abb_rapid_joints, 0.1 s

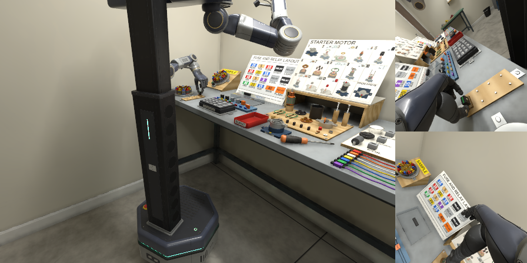R joints 73 77 -49 103 70 -98 17, 462 -373 1237, 0 0 -100, 100 0 0, 96, tips 15 -12 123, 21 106 124, 4 106 125, -13 107 122, -28 104 102. L joints -2 35 1 59 39 -108 -106, 468 89 903, -3 -6 -100, 41 91 -7, 15, tips 15 -25 124, 15 -69 125, 7 -43 74, -10 -40 66, -21 -39 59. Torso joints 701. Base. Camera -860 -659 1267, 79 46 -40, 50 -87 -1
T_ROB_R: MoveAbsJ [72.7,76.9,-48.7,103.0,70.3,-97.7,16.9], vmax, fine, tool0;
T_ROB_R: g_MoveTo 96.0;
T_ROB_R: Set_thumb [15.0,-12.0,123.1];
T_ROB_R: Set_index [21.1,105.6,124.2];
T_ROB_R: Set_middle [3.9,106.3,125.3];
T_ROB_R: Set_ring [-12.5,106.7,121.6];
T_ROB_R: Set_little [-28.1,104.4,102.2];
T_ROB_L: MoveAbsJ [-1.9,34.5,0.9,59.3,38.6,-108.0,-105.7], vmax, fine, tool0;
T_ROB_L: g_MoveTo 15.4;
T_ROB_L: Set_thumb [14.7,-25.4,123.9];
T_ROB_L: Set_index [14.8,-68.7,125.2];
T_ROB_L: Set_middle [6.6,-43.0,74.3];
T_ROB_L: Set_ring [-9.9,-40.3,66.0];
T_ROB_L: Set_little [-21.1,-39.2,59.3];
Set_torso [701.2];
Set_base [0.0,0.0,0.0];

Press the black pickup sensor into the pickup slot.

T_ROB_L: MoveAbsJ [-1.9,34.4,0.8,58.6,38.5,-107.4,-106.2], vmax, fine, tool0;
T_ROB_L: g_MoveTo 15.2;
T_ROB_L: Set_thumb [14.2,-25.3,123.9];
T_ROB_L: Set_index [14.6,-68.5,125.1];
T_ROB_L: Set_middle [6.6,-43.2,74.5];
T_ROB_L: Set_little [-21.6,-39.3,59.7];
Set_base [0.1,-0.1,0.0];
